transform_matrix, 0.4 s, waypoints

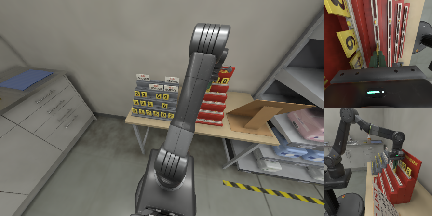R 617 -201 231, 0 0 -100, -100 -1 0, 4. Base. Camera -89 14 702, 67 12 -73, 18 -98 0
matrix: 0.008 -1.000 0.000 0.617 -1.000 -0.008 0.001 -0.201 -0.001 0.000 -1.000 0.231; gripper: 0.004
base: 0.000 0.000 0.000

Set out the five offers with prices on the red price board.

matrix: 0.008 -1.000 0.002 0.616 -1.000 -0.008 0.002 -0.202 -0.002 -0.002 -1.000 0.223; gripper: 0.000
base: 0.000 0.000 0.001
